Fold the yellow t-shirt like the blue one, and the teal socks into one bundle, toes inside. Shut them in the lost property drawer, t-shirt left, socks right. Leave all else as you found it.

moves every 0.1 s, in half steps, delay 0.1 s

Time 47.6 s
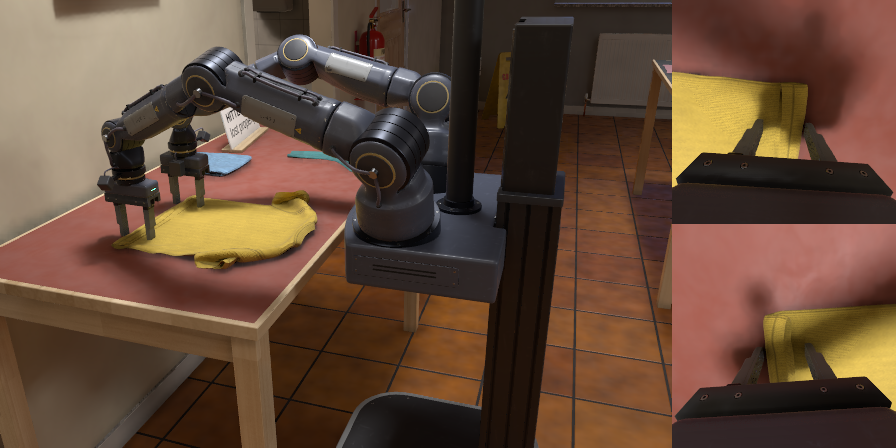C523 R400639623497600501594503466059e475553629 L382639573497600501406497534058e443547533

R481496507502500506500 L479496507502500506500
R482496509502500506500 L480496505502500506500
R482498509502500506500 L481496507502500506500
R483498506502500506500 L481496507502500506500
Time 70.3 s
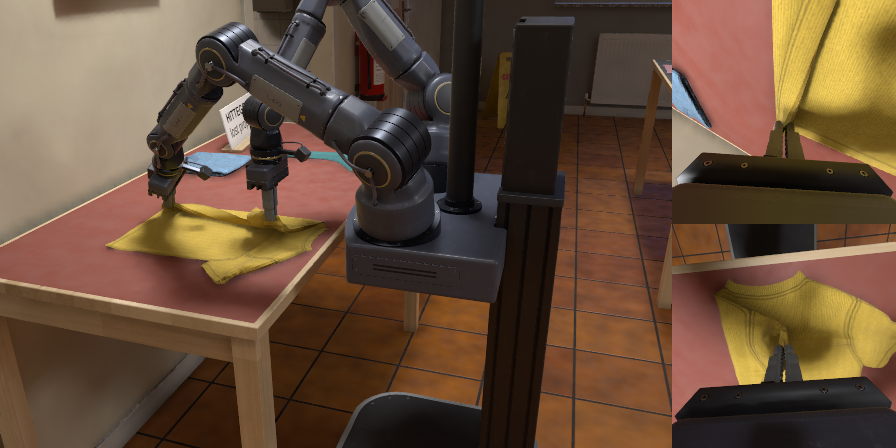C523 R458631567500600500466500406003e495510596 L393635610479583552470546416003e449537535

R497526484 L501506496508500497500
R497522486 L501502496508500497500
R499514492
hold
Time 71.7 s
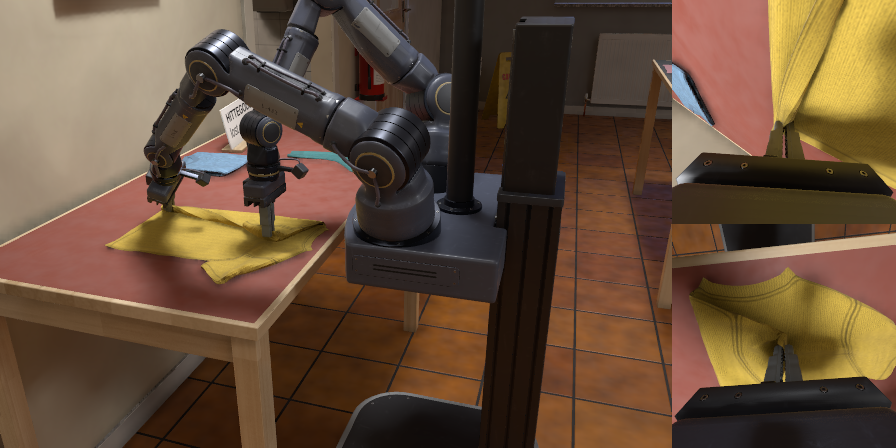C523 R457636565500600500466500406003e492513593 L393636609480580556471550419003e446539531

hold
R503500503 L503500503
R505500507 L504502505
R505502509 L505502507
R505502509500500500517 L504502505500500500516
R503502503 L502502499
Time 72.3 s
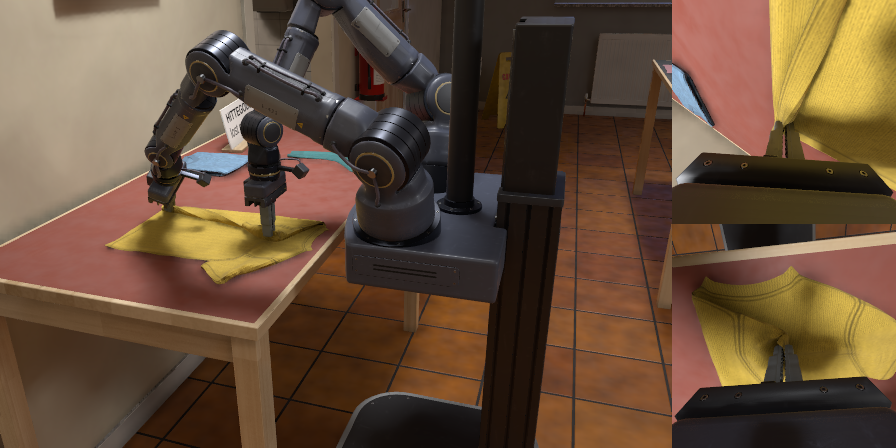C523 R458637566500600500466500406003e492513594 L393637610480580556471550419003e446540532

R501500496500500500525 L500500494500500500524
R498500488 L499498490
R498498488 L500500487
R499498490 L498502488
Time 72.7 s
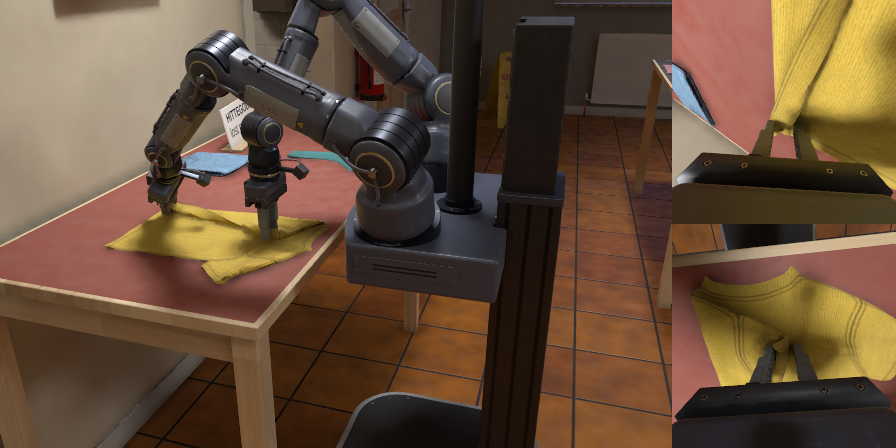C523 R457637565500600500466500406028e491514593 L393636609480580557471550419027e446540531

R499498490 L498502488
R497496486 L497502484
R496494482 L496500478
R496488482 L494498470
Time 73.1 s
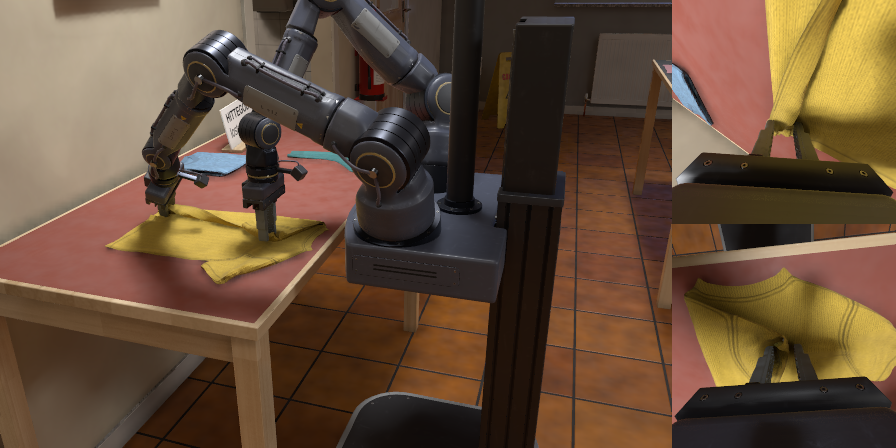C523 R457637563500600500466500406028e491514591 L392636607480580557471550419027e445539529

R497480484 L491494467
R496466489e510488509 L490486465498500501500
R498456494e516482516 L493478462496500501500
R500454506e520480521 L493474456492500501500
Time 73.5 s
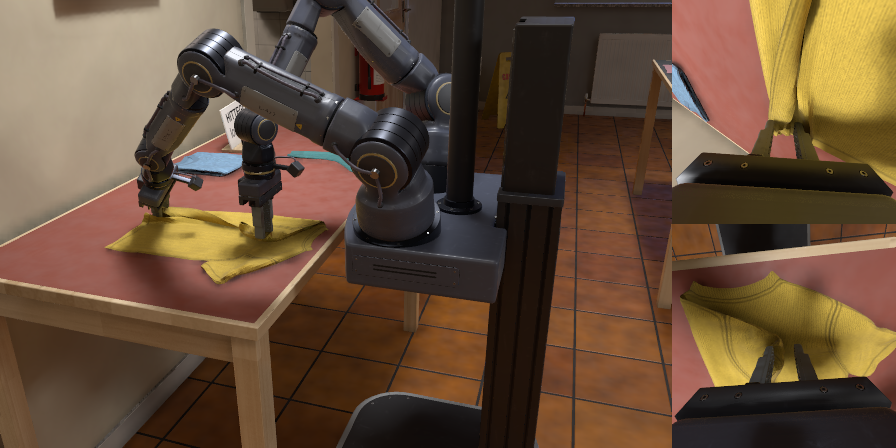C523 R455630560500600500466500406028e493511593 L389634599480581555471549418027e445537524

R502460516e519482525 L495476451489502500500
R500464525e519482529 L498474446487502500500
R499466532499500503503e519482531 L499474437487502500500
R498470543498500505500e522482539 L501472432485502501500
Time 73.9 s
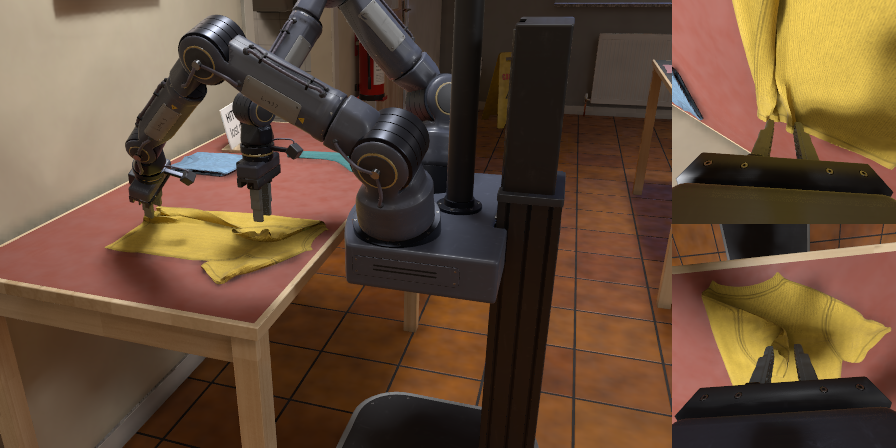C523 R455623563500600500466500406028e498507598 L388630589481585550470543415027e448530520

R495478551496500508504 L504476427483504500503
R495482563495500510500 L509480423482502498500e520466491
R492482573493502511504 L513486417482502496505
R491484577493502511500 L522490412482502496500
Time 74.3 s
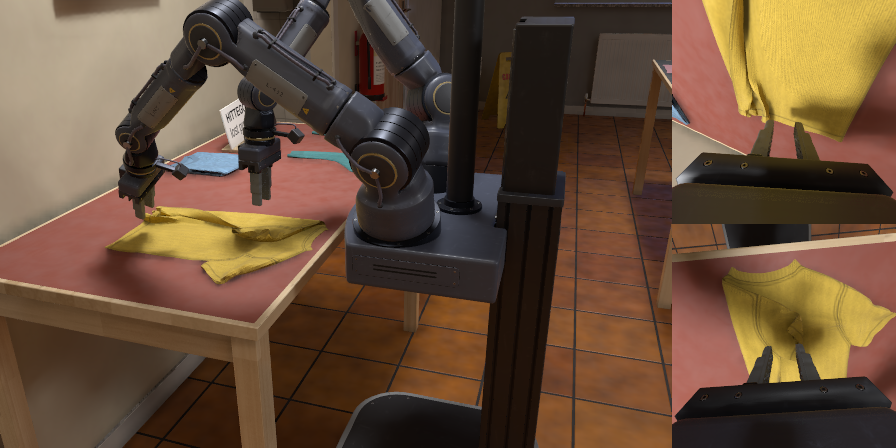C523 R454619575494600496466495406036e504503608 L389625573482590540469533411032e452522516

R488486581493500511500 L529490403482502496503
R483488578493500511500 L541490399479502495500
R477490567494502513504 L549492404479504495503
R470492553492502513500 L557494410479504495500
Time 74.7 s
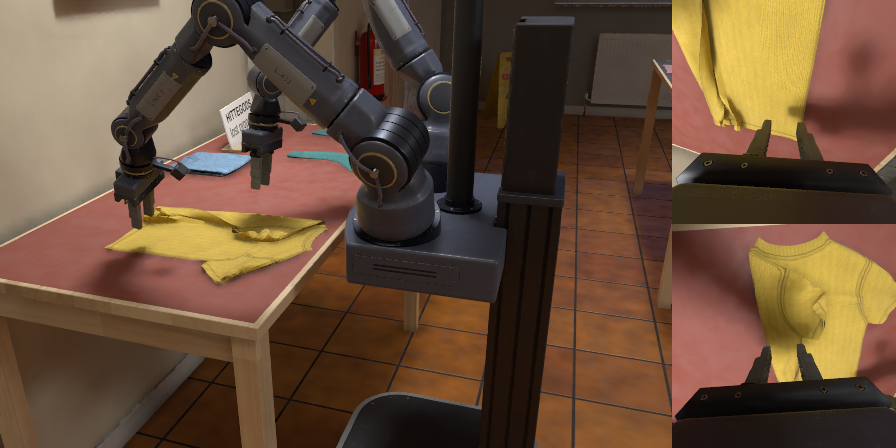C523 R450616591486599491466487407040e509502620 L396623553486595527468521408038e458514511

R465496538490502514500 L562496417481502494500
R455496529490502514500 L566498434481502494500
R448498520490502514500 L567500451483502495500
R443498518488504515500 L571506462487502494500
